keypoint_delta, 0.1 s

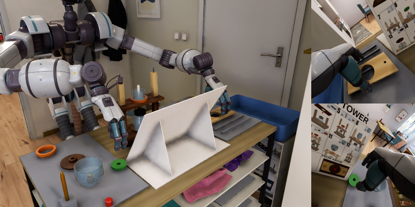R -158 460 791, 1 100 -2, 47 -2 -88, 70, tips 21 13 153, 30 104 155, 6 103 154. L 291 516 1186, 0 100 0, -61 0 79, 106, tips 21 5 154, 34 -121 155, 9 -121 154. Base. Camera 588, -1 38 93, 100 3 0

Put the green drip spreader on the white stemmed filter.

R500547499501502505498500493t500500500i500499500m500500500 L500500500t500500500m500499500 B500500500
